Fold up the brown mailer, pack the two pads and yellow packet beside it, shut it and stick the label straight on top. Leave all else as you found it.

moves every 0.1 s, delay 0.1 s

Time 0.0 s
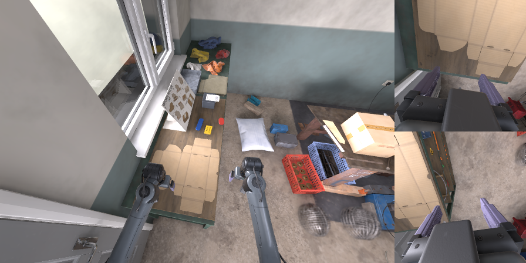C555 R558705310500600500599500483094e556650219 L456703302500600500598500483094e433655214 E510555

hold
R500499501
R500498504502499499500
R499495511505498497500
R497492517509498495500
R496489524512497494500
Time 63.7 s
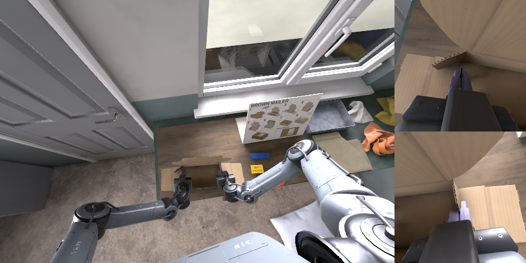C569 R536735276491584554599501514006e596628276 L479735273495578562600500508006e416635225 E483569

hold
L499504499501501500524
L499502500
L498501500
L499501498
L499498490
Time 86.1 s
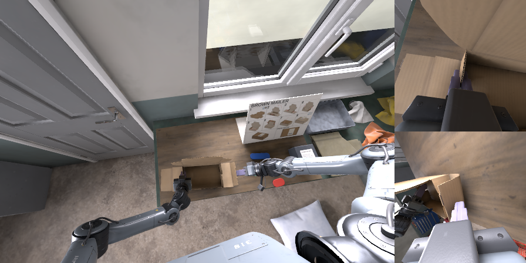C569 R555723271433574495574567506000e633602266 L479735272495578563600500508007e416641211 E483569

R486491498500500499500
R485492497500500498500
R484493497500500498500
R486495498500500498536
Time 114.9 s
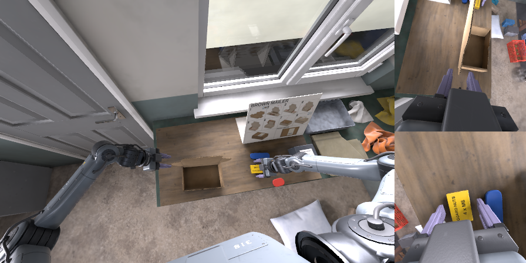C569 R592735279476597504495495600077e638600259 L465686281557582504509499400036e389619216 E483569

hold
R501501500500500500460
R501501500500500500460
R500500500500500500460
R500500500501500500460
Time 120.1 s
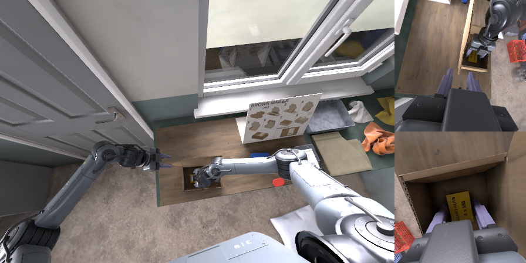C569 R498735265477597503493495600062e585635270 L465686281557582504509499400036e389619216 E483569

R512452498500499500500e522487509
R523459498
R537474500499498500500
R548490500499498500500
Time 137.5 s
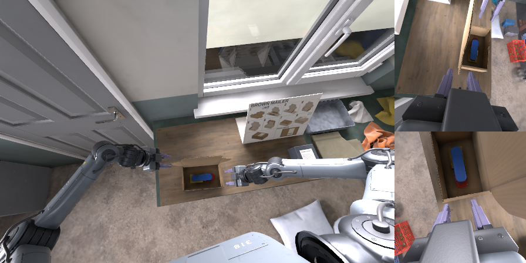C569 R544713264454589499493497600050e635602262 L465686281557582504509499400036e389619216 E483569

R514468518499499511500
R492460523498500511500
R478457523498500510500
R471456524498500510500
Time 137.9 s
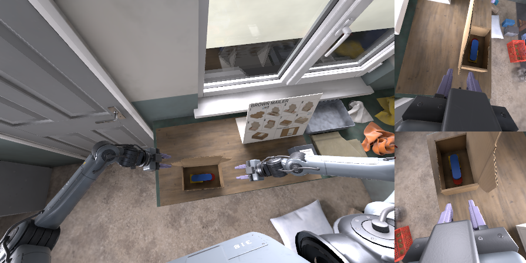C569 R552701271441581497493499600039e642589259 L465686281557582504509499400036e389619216 E483569

R471457524498500510500
R471456524498499510500
R472457522498499510500
R479467517499500508500
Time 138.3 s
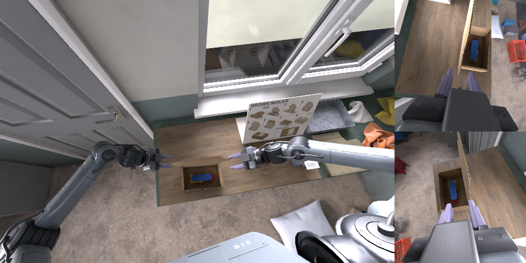C569 R539682281430571494492501600039e642585261 L465686281557582504509499400036e389619216 E483569

R486479511499500505500
R493490506499500503500
R498497502
hold
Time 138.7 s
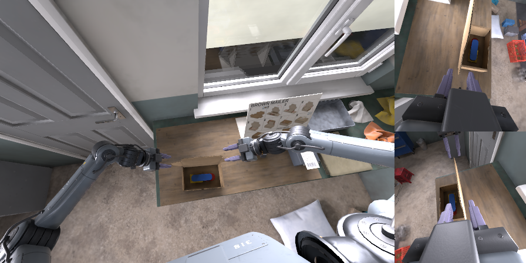C569 R533671287424565493492502600039e642584262 L465686281557582504509499400036e389619216 E483569

hold
R487511499 L510513501
R475521498501499500500 L519525501
R476520497 L518525500
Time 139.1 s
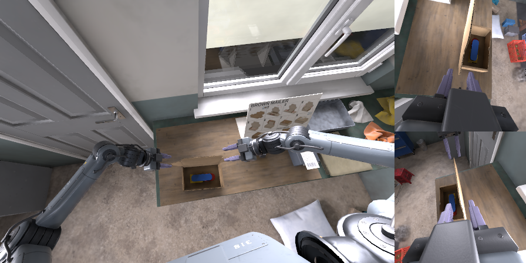C569 R531673287424564493492502600039e640587263 L467688281557582504509499400036e390620216 E483569

R483514498 L513518500
R488510499 L510512500
R491507499e494506506 L507509500
R495504500 L504505500
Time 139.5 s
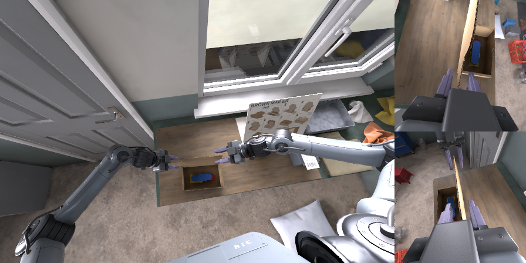C569 R522680286424564493491501600039e635596267 L473697281557582504509498400036e395625218 E483569

L501502500
R500500500
R500500499500500500461 L499500500500500500464
L500500500
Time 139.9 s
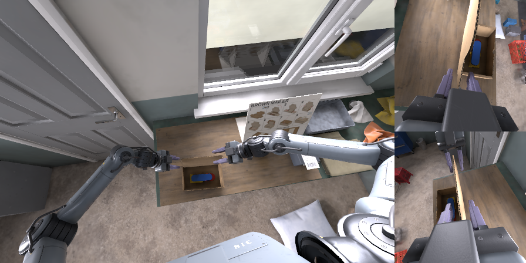C569 R521681286424564493491501600039e634596268 L474698281557582504509499400036e396625218 E483569

L500500500
hold
hold
hold
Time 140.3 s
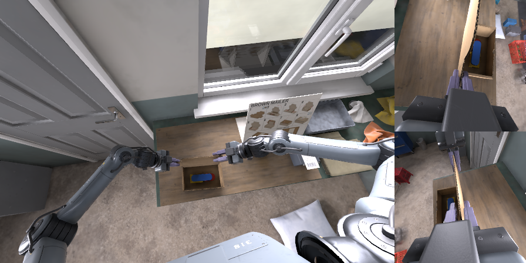C569 R521681285424564493491501600012e634596268 L474698281557582504509499400007e396625218 E483569

hold
hold
R500500500501500500500
R500500499508500501500
R501500497515500501500
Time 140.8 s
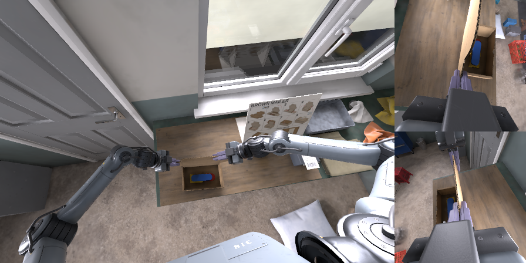C569 R521681285424564494491499600006e634596268 L474698281557582504509499400006e396625218 E483569

R501500495518500502500
R501501496519500502500
R500501496519500502500
R500502496520500502500
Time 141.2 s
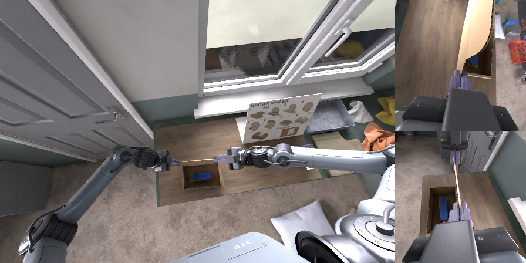C569 R521681284422562511492472596006e637596264 L474698281557582504509499400006e396625218 E483569

R500502497520500502500
R500502497519500501500
R500503497519500501500
R500503497519500501500
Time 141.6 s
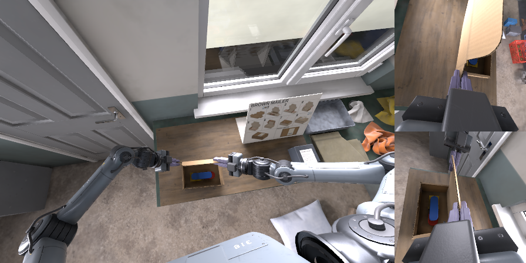C569 R521682282421554527493446584006e638599259 L474698281557582504509499400006e396625218 E483569

R500503496519500501500
R500504497520500501500 L500500500499500500500
R500504497520500502500
R500504498519500502500
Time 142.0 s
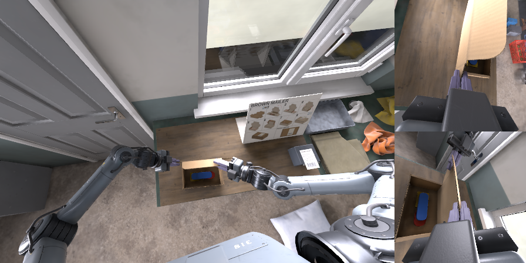C569 R521683281419542541494424565006e636605255 L474698281557582504509499400006e396625218 E483569

R500504498518500501500
R499505498519500501500e489520494
R499505498519501502500
R499505498518501502500
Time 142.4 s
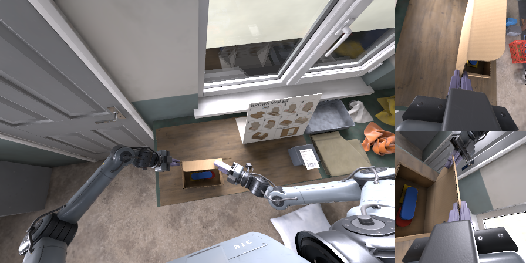C569 R522684280418526551496409541006e633613251 L474698281557582504509499400006e396625218 E483569

R499505499518500501500
R499505499519500501500
R499505500519500502500
R499506500518500502500
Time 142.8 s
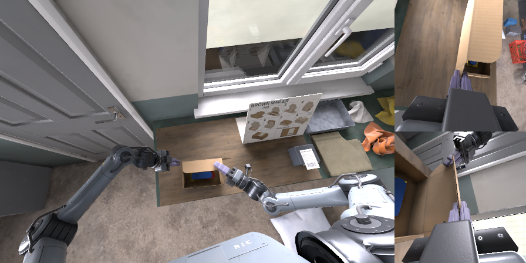C569 R522686279418509556499401514006e628622247 L474698281557582504509499400006e396625218 E483569

R499506500518500501500
R499505500517501501500
R499503500510501501500
hold
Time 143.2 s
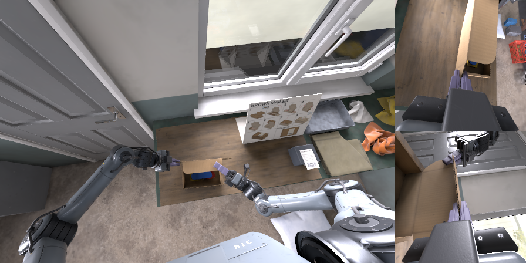C569 R522688279418492557501401487006e620630243 L474698281557582504509499400006e396625218 E483569

R500501501500500500500
hold
R500501500500500500540
R500498500500500500540
R500495501500500500540
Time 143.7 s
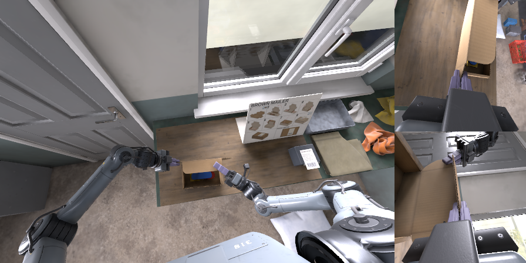C569 R521688279418491557501401487006e620631243 L474698281557582504509499400006e396625218 E483569

R500491501500500500540
R501489499500500500533
R505491496
R509494494499500500500
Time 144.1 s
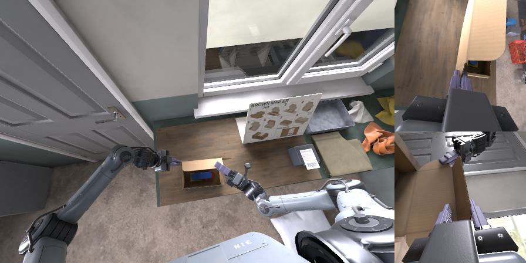C569 R522684279418491557501401487046e622629244 L474698281557582504509498400006e396625218 E483569

R511498492492501498500
R512501492485502497500e516483504
R512503493482502497500
R512503493482502497500
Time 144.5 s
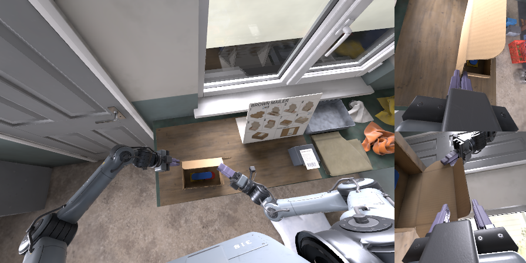C569 R527684275419503559498400502055e627623244 L474698281557582504509498400006e396625218 E483569

R512503492482502496500
R512503491482502496500
R513503493482503496500
R513503495482503496481
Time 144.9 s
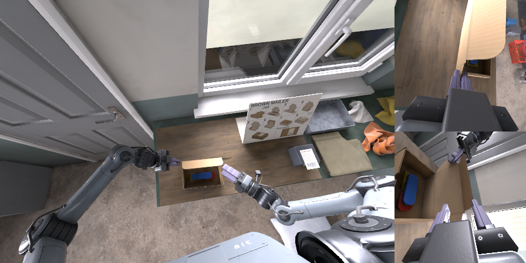C569 R532685272422524558493405529055e634615245 L474698281557582504509498400006e396625218 E483569

R513502498482502496500
R513501502482502497500
R511501507481502497500
R508501510481502496500
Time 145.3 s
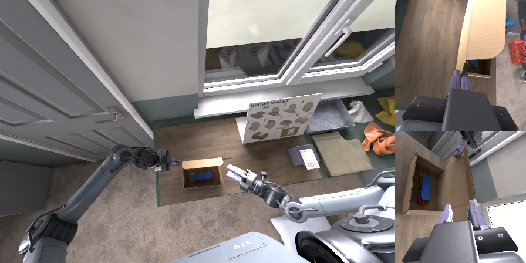C569 R538686272426543552490417555036e640604248 L474698281557582504509498400006e396625218 E483569

R507500511482502496500
R506500510482502496500
R505501511482502496500
R504501511482502496500
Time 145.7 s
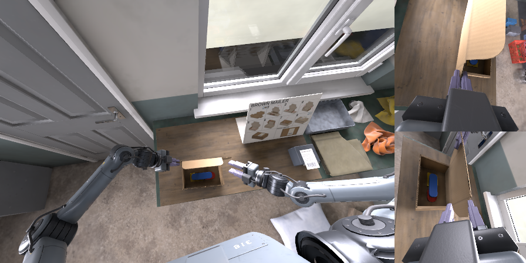C569 R541686277431561539488436576036e643593252 L474698281557582504509498400006e396625218 E483569

R504500511482502497500
R505500511482502496500
R506500510481502496500
R505499510481503496500
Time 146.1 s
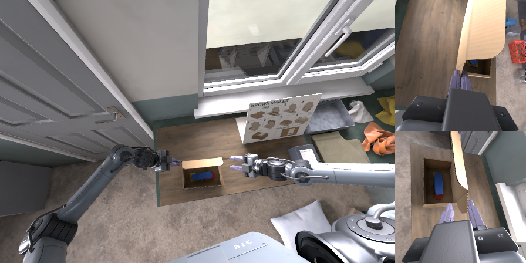C569 R542686281436573524488460591036e644586255 L474698281557582504509498400006e396625218 E483569

R505499510481503496500
R505499509481502496500
R505499509481502496500
R504499509483502496500
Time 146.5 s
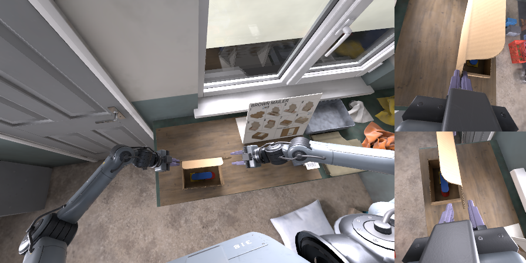C569 R545686286441580504490488599036e643585259 L474698281557582504509498400006e396625218 E483569

R503499506490501498500
R501500501496500499500
hold
hold
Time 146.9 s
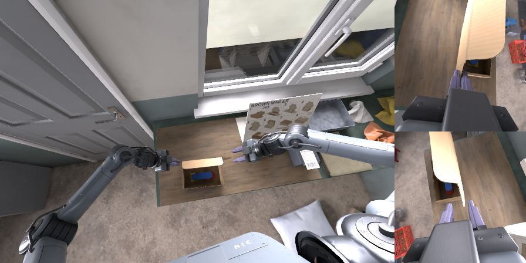C569 R546685288443582494492501600036e641586262 L474698281557582504509498400006e396625218 E483569

R490514501503499501500
R481526501505498501500e487522510
R481525500504499501500
R488517502503500500500 L500500500501500500500
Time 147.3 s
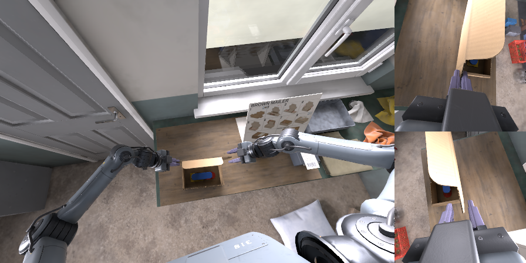C569 R541693288442582497490497599036e638592264 L474698281557582504509498400006e396625218 E483569

R492513500503499500500 L501500501504499500500
R493510500 L500500501508498501500
R496506499501500500500
hold
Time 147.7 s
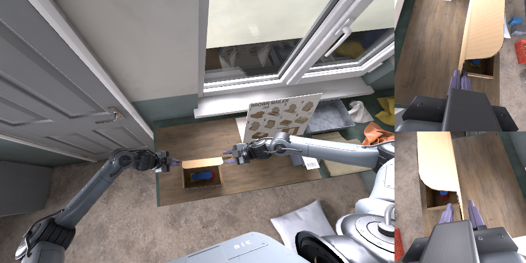C569 R537698288442582499489493599036e635597266 L474698281556582510510505401006e395625215 E483569

hold
R500500500500500500464
R500500500
hold
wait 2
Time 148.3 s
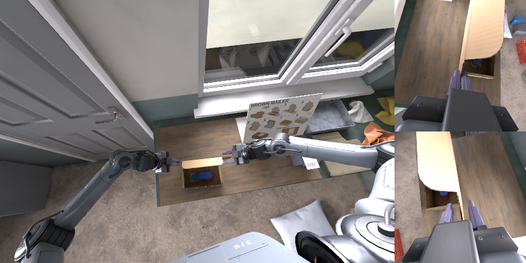C569 R537698288442582499489493599036e635598266 L474698282556582511510506401006e395625214 E483569

hold
hold
hold
R500500500500501500500 L500500500501499500500
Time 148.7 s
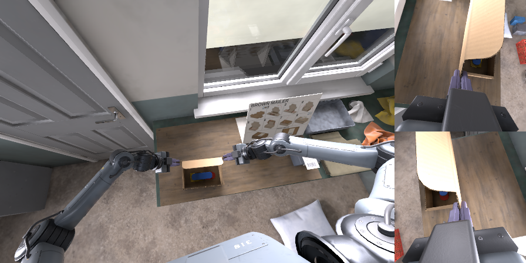C569 R537698288442582499489493599006e635598266 L474698282556582511510506401006e395625214 E483569

R500500498500508501500 L500500498501492499500
R500500497500515501500 L501500497500485499500
R500500496500518501500 L501500496500482499500
R500500497500519502500 L501500497500482498500
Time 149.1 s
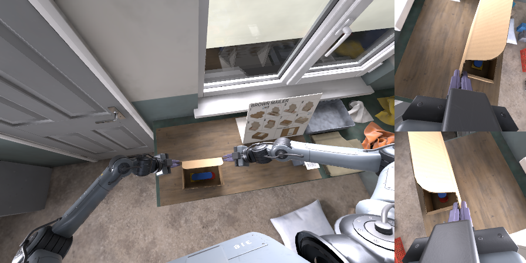C569 R537698288442581508504493600006e636598264 L474698281555582519525506403006e394626210 E483569

R499500496500519502500 L502501496500481498500
R499500496500519501500 L502501497501481499500
R499501497500518501500 L502500497501482499500
R498501497500518502500 L503500497500482498500
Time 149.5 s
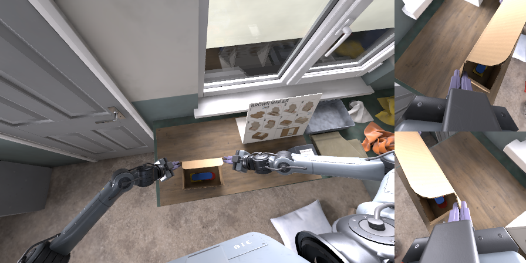C569 R537698286445580524532494595006e638599260 L475698279548580535551506414006e393629199 E483569

R498501496500519502500 L503501497501481498500
R497501496501519502500 L503501497502481499500
R496501495503518502500 L504501496503482499500
R496501494504517502500 L505501495504482498500
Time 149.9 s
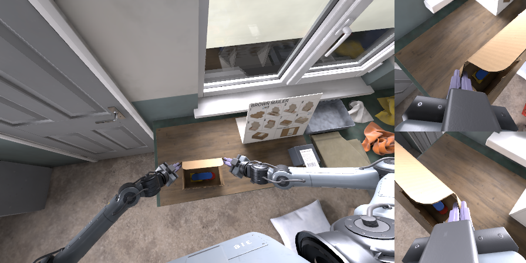C569 R536698284452578540557494582006e637603256 L476698278538579548573506432006e395631190 E483569

R496502494504518502500e489526488 L505502495505482498500
R496502494504518503500 L505502495505483498500
R496502495504518503500 L505502495505482498500e518511484
R496502495504518503500 L505502495505482498500
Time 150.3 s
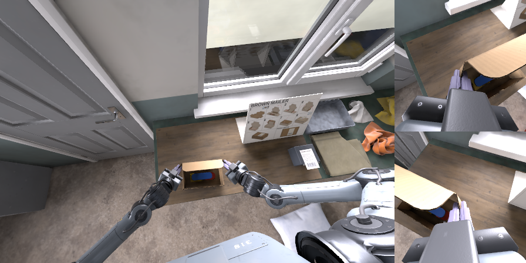C569 R535699282462574555577493563006e633614250 L477699276526574562589507454006e401635180 E483569

R496502495505518503500 L505502496505482498500
R496503496505518504500 L505503496505482498500
R496503496504517504500 L505503496505483497500
R496503496504517504500e472528471 L505503497505483497500
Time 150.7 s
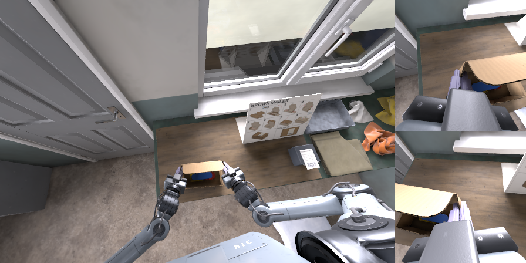C569 R534699279474569568592495540006e624627241 L479699273510569572598506481006e411640174 E483569

R495503497504518504500e471527462 L505502497504482497500
R495503496505517504500e471523456 L505503497505483497500
R497504495508513504500e475516459 L505504496508487498500
R498506493511509504500e479510463 L504506493512491499500
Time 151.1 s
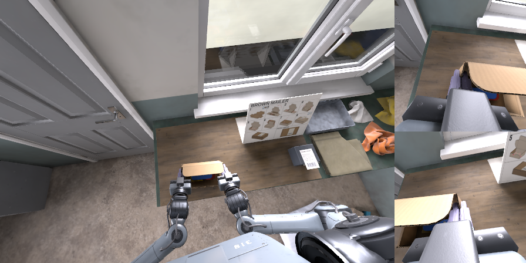C569 R533700278489562577599499515006e613638225 L480700272495563577600501506006e426645170 E483569

R499508491515504503500e482506465 L503508491516495500500
R500510489518501502500e482504465 L502509489518499501500
R500511489518500502500e480503466 L503510489518500502500
R499511490518500502500e475503468 L502511490518500502500
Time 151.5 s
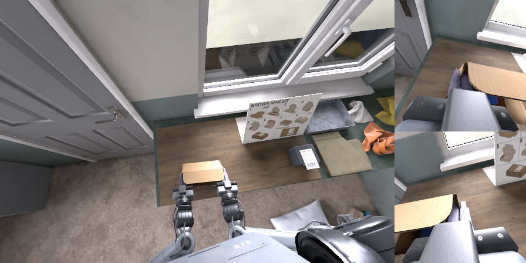C569 R533704273492542590600501509006e605641210 L481704267489543590599499512006e432646167 E483569

R500512490519499502500e468504470 L503512491518501502500
R499512491517499502500e465504475 L502511491517501502500
R499508494510500501500e476503486 L502507494510500501500
R499504497e491501495
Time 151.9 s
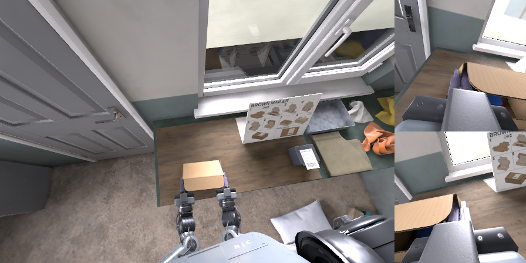C569 R534708270490517598600502509006e592643197 L482708263489518598599499511006e440647167 E483569

L500500501500500500500
hold
L500500500500500500528
hold
hold
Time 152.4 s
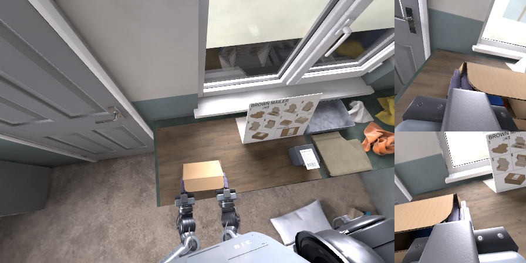C569 R534708269491516598600502509006e589643196 L482709263489517598599499512006e441648167 E483569

hold
hold
L500500500
L500499496
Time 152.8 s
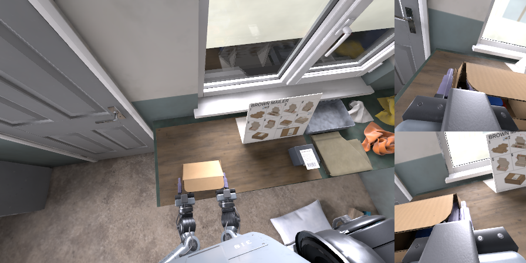C569 R534708269491516598600502509006e589643196 L482708263489518598599499512034e441648167 E483569

L502495477
L506491459
L511486460496505501500
L516480473492510502500
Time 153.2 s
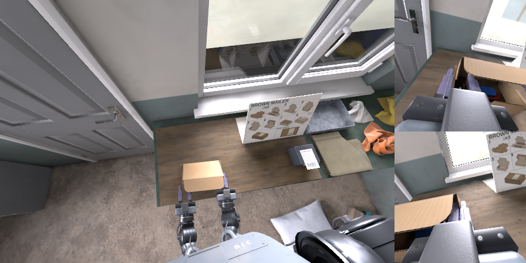C569 R534708269491516598600502509006e589643196 L484706252490519598599499511034e441646161 E483569

L516478484490512503500e464489494
L519478489489513503500
L520478491488514502500
L520479493488515502466
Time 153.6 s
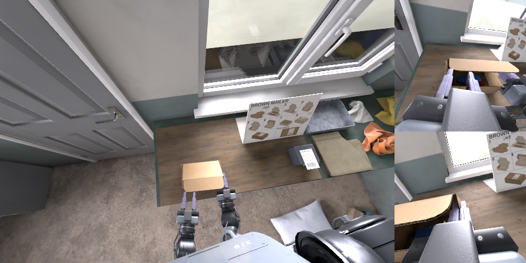C569 R533709269491517598600502509006e589643196 L492696245507534594600503492034e427641157 E483569

L522482500489515503500
L524487509489514503500
L524494516488514502500
L522500520488514502500
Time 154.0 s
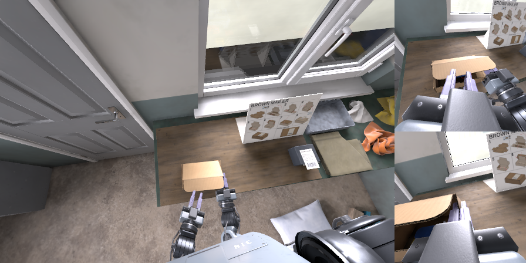C569 R533709269490516598600501509006e589643196 L502689246524551583595503470016e418639160 E483569

L519506522489513502500
R500500501500500500528 L517510520491512501500e495507532
L510513512495507501500e496504522
L503513504499502500500
